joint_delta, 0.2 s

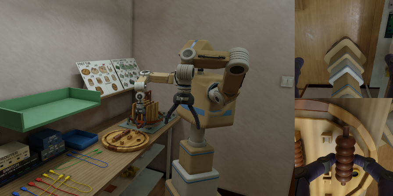R joints 93 47 -106 115 -72 -4 19, 342 -280 111, 2 8 -100, -74 67 4, 22, tips 0 -18 146, 0 20 146. L joints 158 45 -141 105 -84 41 -88, 335 402 376, 0 0 -100, 77 -64 0, 126, tips 0 75 146, 0 -74 147. Torso joints 553. Base. Camera 766 1233 716, -29 -93 -24, -95 30 2

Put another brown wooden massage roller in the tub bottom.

R515350466364507501529486t500515494i500479492 L498503500503502498503500 T502 B500500500
